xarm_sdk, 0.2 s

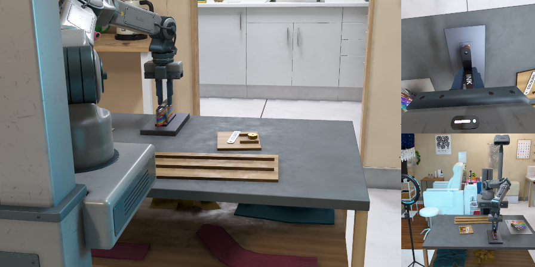R 730 -12 81, 0 0 -100, -2 -100 0, 19. Base. Camera -912 -427 508, 94 17 -30, 18 -98 -2
arm.set_servo_cartesian([729.6, -12.4, 81.2, 179.7, 0.2, -1.1])
arm.set_gripper_position(147)
base.move(0.0, 0.0, 0.0)

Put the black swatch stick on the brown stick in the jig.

arm.set_servo_cartesian([729.7, -12.3, 79.0, 179.7, 0.2, -1.1])
arm.set_gripper_position(78)
